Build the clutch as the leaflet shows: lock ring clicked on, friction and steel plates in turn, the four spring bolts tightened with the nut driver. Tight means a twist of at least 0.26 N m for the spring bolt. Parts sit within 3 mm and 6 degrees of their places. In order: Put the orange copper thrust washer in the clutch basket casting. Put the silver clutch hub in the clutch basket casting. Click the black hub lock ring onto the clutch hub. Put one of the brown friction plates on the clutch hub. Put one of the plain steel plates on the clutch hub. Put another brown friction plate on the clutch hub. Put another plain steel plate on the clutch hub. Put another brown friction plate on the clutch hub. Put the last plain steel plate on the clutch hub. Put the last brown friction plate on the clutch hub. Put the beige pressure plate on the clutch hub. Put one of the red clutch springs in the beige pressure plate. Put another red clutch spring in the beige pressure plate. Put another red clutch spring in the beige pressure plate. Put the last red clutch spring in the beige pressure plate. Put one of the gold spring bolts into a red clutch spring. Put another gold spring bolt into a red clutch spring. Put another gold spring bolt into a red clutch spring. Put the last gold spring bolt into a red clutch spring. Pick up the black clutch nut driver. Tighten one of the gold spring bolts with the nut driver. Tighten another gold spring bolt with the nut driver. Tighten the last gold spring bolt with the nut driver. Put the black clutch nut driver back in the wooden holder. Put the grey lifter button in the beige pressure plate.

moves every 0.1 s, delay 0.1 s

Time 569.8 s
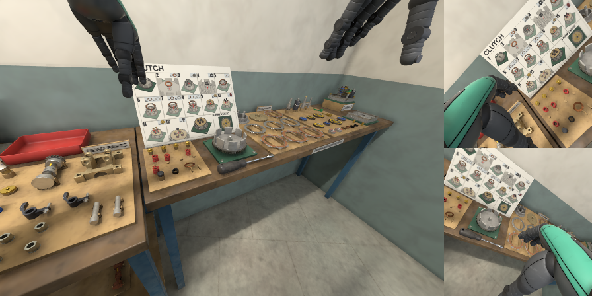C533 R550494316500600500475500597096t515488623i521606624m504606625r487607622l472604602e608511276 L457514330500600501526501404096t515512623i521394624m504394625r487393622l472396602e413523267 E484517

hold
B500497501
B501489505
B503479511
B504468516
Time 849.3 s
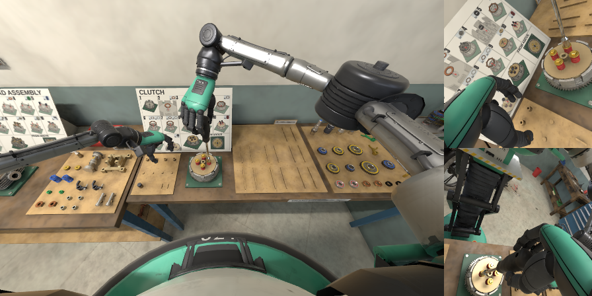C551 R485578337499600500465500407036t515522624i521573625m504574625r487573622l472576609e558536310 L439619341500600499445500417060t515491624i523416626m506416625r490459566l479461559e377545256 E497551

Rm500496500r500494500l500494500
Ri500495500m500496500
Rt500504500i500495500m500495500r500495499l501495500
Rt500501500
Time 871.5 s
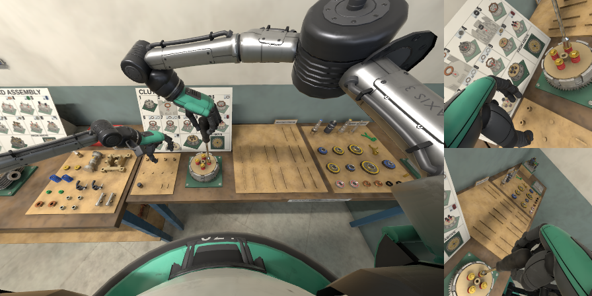C551 R484578337500600500599500510022t509530623i523565625m504568626r487561622l472563609e537517307 L439619341500600499445500417060t515491624i523416626m506416625r490459566l479461559e377545256 E497551

Rt520534485
R500498499500506500500e497499499
R500498499500514500500e493496497
R500498500500515500500
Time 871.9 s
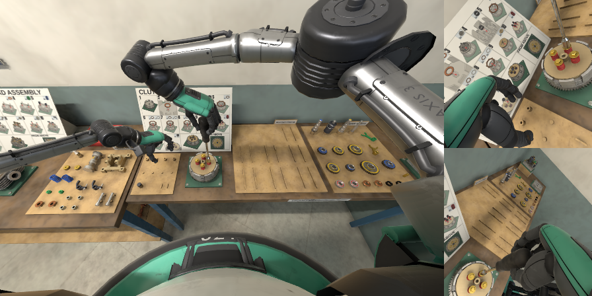C551 R484578337500600500600500508022t510530623i523565625m504567626r487561622l472563609e536517307 L439618341500600499445500417060t515491624i523416626m506416625r490459566l479461559e376545256 E497551

R500498500500509500500
hold
Rt520534484i496478491
hold
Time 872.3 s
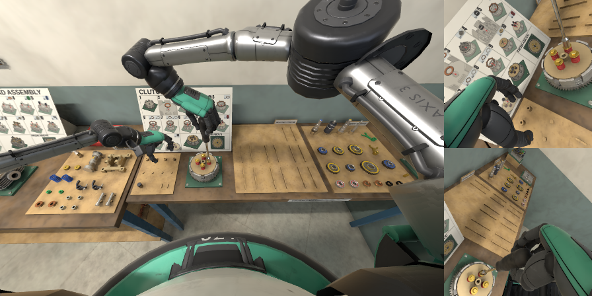C551 R484578337500600500600500495021t510530623i524565625m504567626r487561622l472563609e534516306 L439618341500600499445500417060t515491624i523416626m506416625r490459566l479461559e377545256 E497551

R500498499500495500500
R501498499500482500500e511500503
R501498499500479500500t511518495i499489497m500493498e514503504
Rt497500500i501499500m500501500
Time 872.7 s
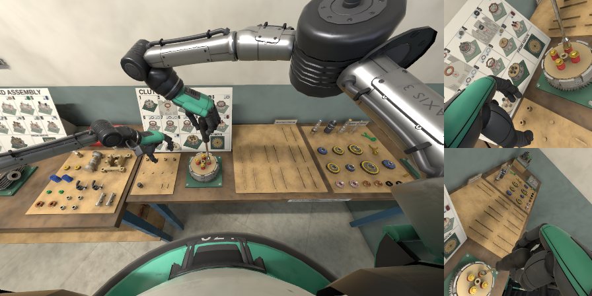C551 R484578337500600500599500513022t514529624i521566625m504566625r487561622l472563609e538517307 L439619341500600499445500417060t515491624i523416626m506416625r490459566l479461559e377545256 E497551

R500498500500498500500t495500499i501500500m500503500r500501500l500501500
R500499500t496499499i500501500m501503500r500502500l500502500
Rt499499499i500501499m501503500r500503500l500503500
Rt500498500i500502500m500503500r500504500l500504500
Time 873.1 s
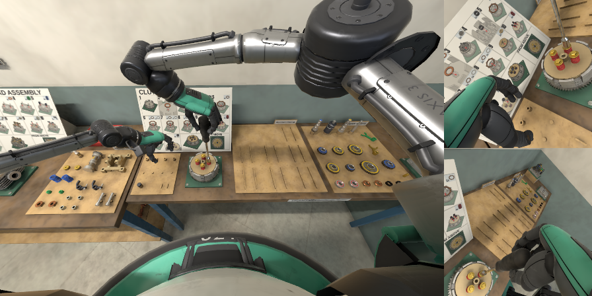C551 R484578337500600500598500519026t510527624i522568626m504569626r487562622l472564609e538517307 L439619341500600499445500417060t515491624i523416626m506416625r490459566l479461559e376545256 E497551

Rt502493501i499506500m500506500r500510500l500510500
Rt504495501i499505500m500503500
Ri499502500m500500499
Rt503499500m500498500
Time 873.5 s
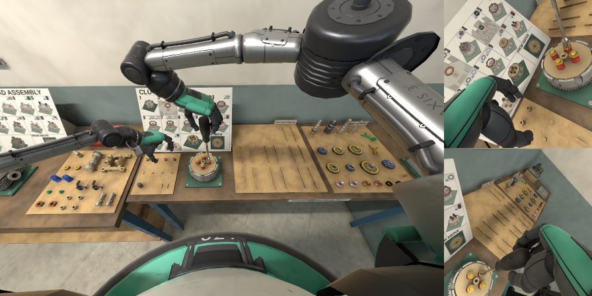C551 R484578337500600500598500518036t511522624i522573626m504574626r487570622l472573610e538517307 L439619341500600499445500417060t515491624i523416626m506416625r490459566l479461559e377545257 E497551

R500500500499488500500t502495500i500504500m500503500r500505500l501505500e507502502
R500500501499467501500m500505500r500506500l501505500e518487501
R501500501500452501500r500505500e527470497
R502499500500447500500
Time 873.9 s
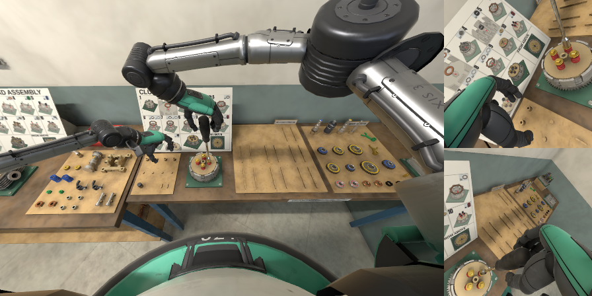C551 R484578337500600499592500539042t515518624i521576625m504575625r487576622l473578610e542515308 L439619341500600499445500417060t515491624i523416626m506416625r490459566l479461559e377545256 E497551

R502499498499446500500
R501499499499446500500
R500500500500446501500
R500500500500446501500
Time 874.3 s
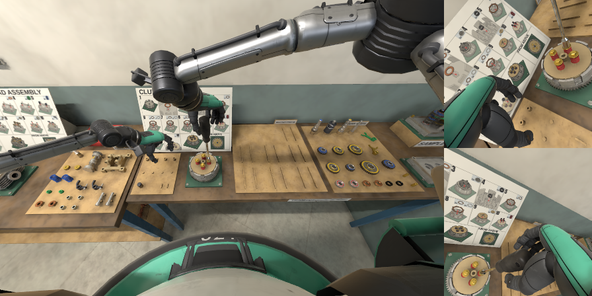C551 R484578337501600500527500596046t515517624i521577625m504577625r487578622l473579609e563507307 L439618341500600500445500417060t515491624i523416626m506416625r490459566l479461559e377545257 E497551

R500500499499446501500e549505491 L500500500
R501500499499446501500
R501499499499448501500
R501499500499452501500e528511492
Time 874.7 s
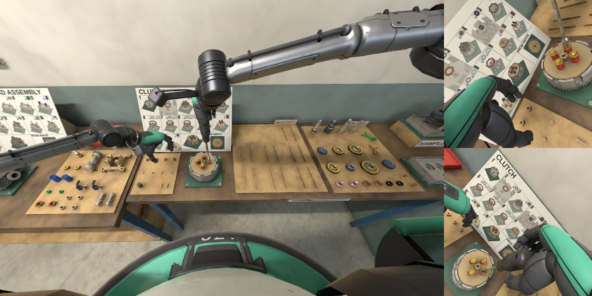C551 R484578337501600500459501591046t515517624i521577625m504577625r487578622l473579609e577509304 L439618341500600499445500417060t515491624i523416626m506416625r490459566l479461559e376545256 E497551

R500500501499456502500
R500499501499458502500
R500500501499460501500
R500500501499458501500t500505500i500495500m500496500r500496500l500497500e499541508
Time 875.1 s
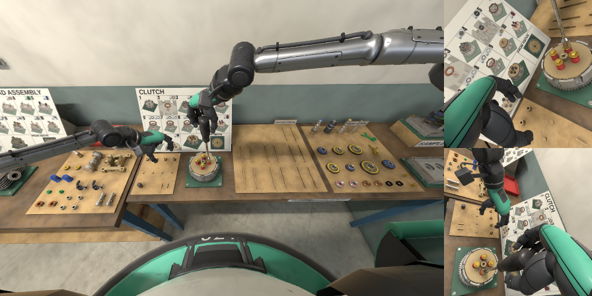C551 R484577336501600500411500545046t515517624i521577625m504577625r487578622l473579609e586515302 L439618341500600500445500417060t515491624i523416626m506416625r490459566l479461559e376545257 E497551

R500500500499454501500m500495500r500495500e489545510
R501500500499456501500t500508500i500492500m500492500r500492500l500493500
R500499500499473501500t500511500i500489500m500489500r500488500l500489500
Rt500506500i500494500m500495500r500494500l500493500
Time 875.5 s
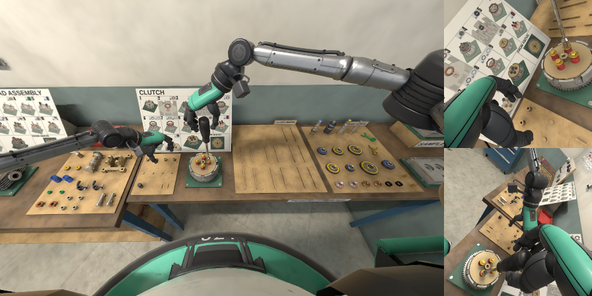C551 R485578337500600501401500484036t515522624i521572625m504572625r487573622l473576609e582531305 L439619341500600500445500417060t515491624i523416626m506416625r490459566l479461559e376545257 E497551

Rt501510498i499495499r500495500l500494500
Rt502521493i499492497m500497498
R500500500500500500500t503530489i499486495m500493497
R500498500t502522492i500487496
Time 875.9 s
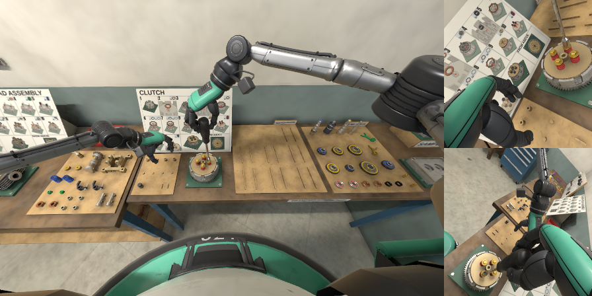C551 R485578337500600500403500476026t515528624i521567626m504569626r487565622l473567610e581532306 L439619341500600499445500417060t515491624i523416626m506416625r490459566l479461559e377545257 E497551

R500493500t502521493i499484496m501489497r500497500l500497500
R499488500500499500500
R497484500500496499500t501521493m501490497
R495485499500492499500
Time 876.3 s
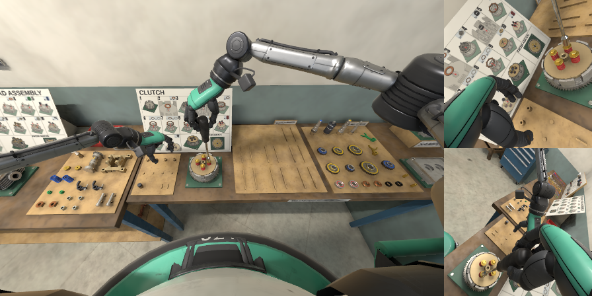C551 R484576337499600500403499475024t516529624i521567626m504569625r487563622l473564610e581531306 L439619341500600499445500417060t515491624i523416626m506416625r490459566l479461559e377545257 E497551

R491491499500488500500t501523492i500484495
R488497500500485500500t501526490i500483494m501489496
R487499500500483500500t502530488i499481493m501488496
R488499500500483500500t502532486i498480492m501488495
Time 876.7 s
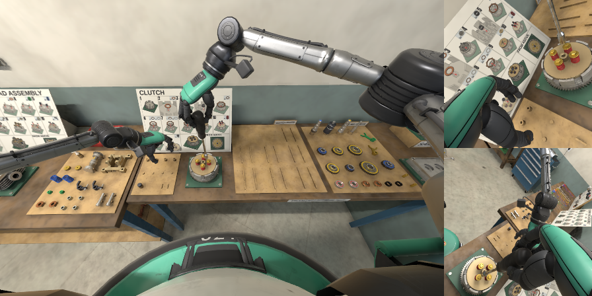C551 R481572337500600500408500460024t516529624i522567626m504569626r487562622l473564610e574531308 L439619341500600500445500417060t515491624i523416626m506416625r490459566l479461559e377545257 E497551

R488499500500483500500i498480493
R488499500500484500500i499480493
R488499500500484500500t503531487m501487495
R489499500500485500500
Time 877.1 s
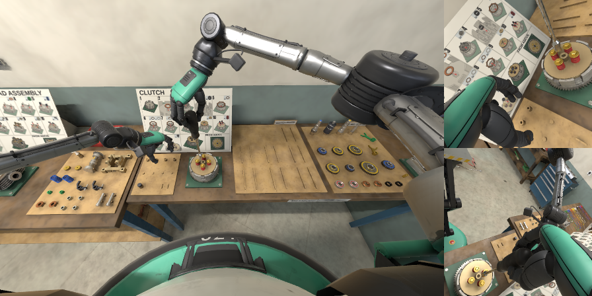C551 R476572337500600500421500438023t515530624i521567625m504569625r487562622l473564610e563532310 L439619341500600499445500417060t515491624i523416626m506416625r490459566l479461559e377545257 E497551

R494499499500491500500
R498499499e497495500
Re501496500
hold
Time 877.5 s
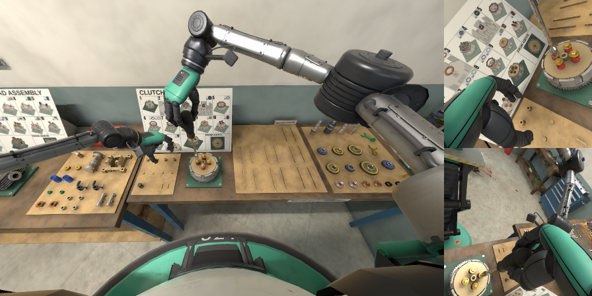C551 R473571336500600500431500428023t515530624i521567625m504569625r487562622l473564610e556531311 L439619341500600499445500417060t515491624i523416626m506416625r490459566l479461559e377545256 E497551

R498499499501502499500
R489504495504507495500
R480507490507512491500
R476507488508514489500
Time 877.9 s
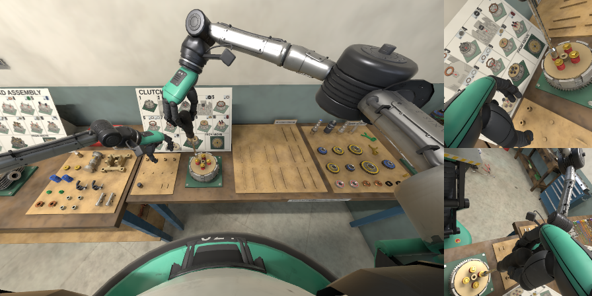C551 R471572336503600502428504431023t515530624i521567625m504569625r487562622l473564610e555530311 L439619341500600499445500417060t515491624i523416626m506416625r490459566l479461559e376545256 E497551

R476507487508514489500
R477507488508514489500
R481506490507512491500e480486497
R489503494505507496500e490490498
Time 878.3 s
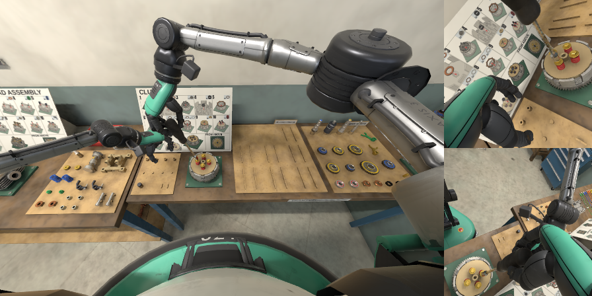C551 R462575331521597511417523449023t515530624i521567625m504569625r487562622l473564610e548525310 L439619341500600499445500417060t515491624i523416626m506416625r490459566l479461559e377545257 E497551

R497501498502502499500e498495499
Rt502530487e500499500
hold
hold
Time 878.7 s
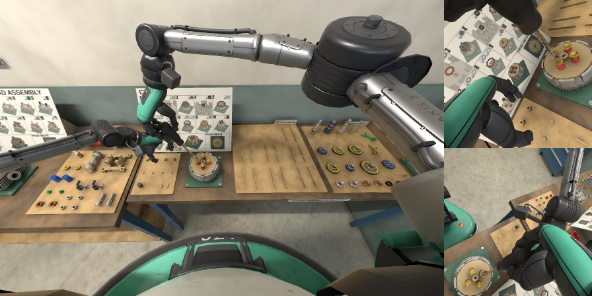C551 R459576330526596513415529455023t515530624i521567625m504569625r487562622l473564610e545522310 L439619341500600500445500417060t515491624i523416626m506416625r490459566l479461559e377545257 E497551

R500501499
R500502498
R501503499
R502503500
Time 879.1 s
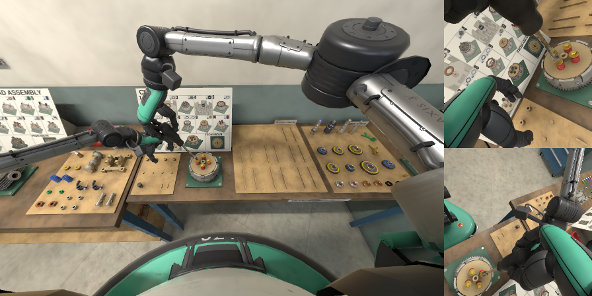C551 R459577329525596513415529455023t515530624i521567625m504569625r487562622l473564610e545523310 L439619341500600499445500417060t515491624i523416626m506416625r490459566l479461559e377545257 E497551

R504502501
R505500502
R505500503
R504501502500502500500
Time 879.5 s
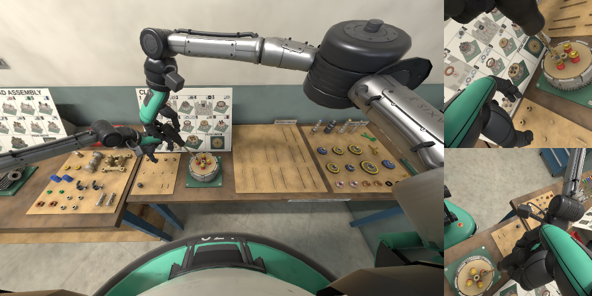C551 R460578330525596513415528455023t515530624i521567625m504569625r487562622l473564610e546523310 L439619341500600500445500417060t515491624i523416626m506416625r490459566l479461559e377545257 E497551

R503502501502509501500
R502502501504515502500
R502502501505518502500
R502502500506519502500
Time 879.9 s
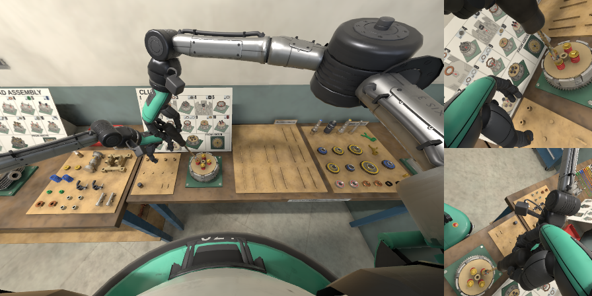C551 R461578330525596513409527469023t515530624i521567625m504569625r487562622l473564610e551522310 L439619341500600499445500417060t515491624i523416626m506416625r490459566l479461559e377545257 E497551

R501502500506518502500e511487498
R501502500505518502500
R501502501505518502500
R504501502504518504500
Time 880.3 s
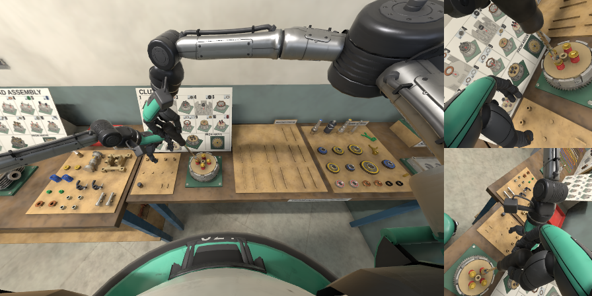C551 R461578330524596513404526493023t515529624i521566625m504569625r487562622l473564610e554517310 L439618341500600499445500417060t515491624i523416626m506416625r490459566l479461559e377545257 E497551

R511500505501516508500
R519499509498513511500
R522499511496512513500e538505496
R522500511494512513500e536508495
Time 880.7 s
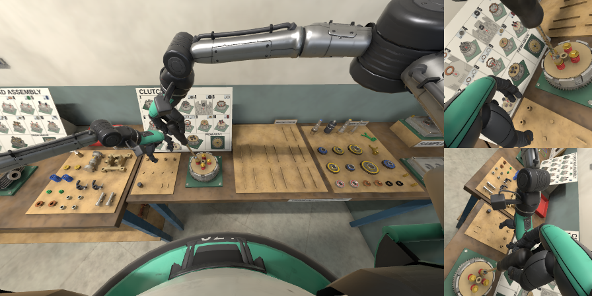C551 R465577332514599509402512517023t515529624i521566625m504569625r487562622l473564610e567516308 L439618341500600500445500417060t515491624i523416626m506416625r490459566l479461559e377545257 E497551

R521501511494512513500e534511494
R518501509494510511500e530509493
R511501505496506506500e516507496
R503502501499502502500e504503499
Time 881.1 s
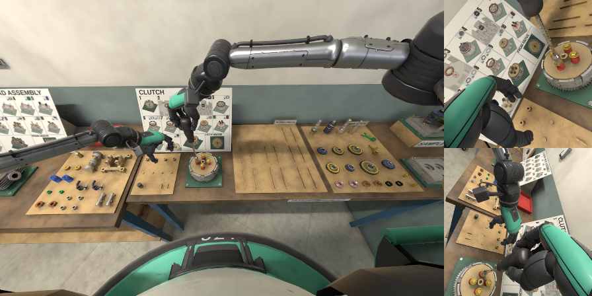C551 R473577336498600500405498532023t515529624i521566625m504569625r487562622l473564610e578520306 L439619341500600500445500417060t515491624i523416626m506416625r490459566l479461559e376545257 E497551

hold
hold
R500502500500516499500e499492499
R500502499500533499500e496498501
